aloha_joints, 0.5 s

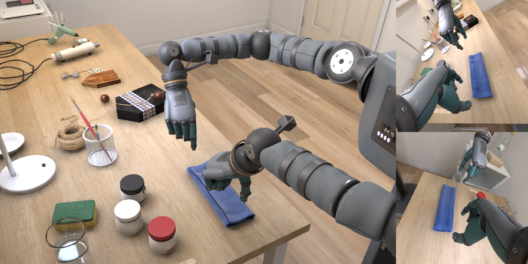R joints 28 80 -23 80 115 -90 -70, 351 -396 876, -16 0 -99, 37 93 -6, 33, tips 15 13 124, 15 80 125, 6 43 74, -10 40 66, -21 39 60. L joints 90 2 -96 87 89 -49 16, 362 -184 876, -16 1 -99, -30 95 6, 33, tips 15 -13 125, 15 -80 125, 6 -43 74, -10 -40 66, -21 -39 59. Torso joints 662. Camera 704 303 1457, -38 -72 -58, -88 47 0
[1.569, 0.027, -1.675, 1.514, 1.557, -0.859, 0.286, 0.35, 0.015, -0.013, 0.125, 0.015, -0.080, 0.125, 0.006, -0.043, 0.074, -0.010, -0.040, 0.066, -0.021, -0.039, 0.059, 0.486, 1.402, -0.409, 1.399, 2.010, -1.573, -1.224, 0.35, 0.015, 0.013, 0.124, 0.015, 0.080, 0.125, 0.006, 0.043, 0.074, -0.010, 0.040, 0.066, -0.021, 0.039, 0.060, 0.662]

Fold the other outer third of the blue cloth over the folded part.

[1.669, 0.071, -1.699, 1.687, 1.372, -0.842, 0.471, 0.35, 0.015, -0.013, 0.125, 0.015, -0.081, 0.125, 0.006, -0.043, 0.074, -0.010, -0.040, 0.065, -0.021, -0.039, 0.059, 0.305, 1.653, -0.418, 1.495, 2.293, -1.320, -1.413, 0.35, 0.015, 0.013, 0.124, 0.015, 0.080, 0.125, 0.006, 0.043, 0.074, -0.010, 0.040, 0.066, -0.021, 0.039, 0.060, 0.662]
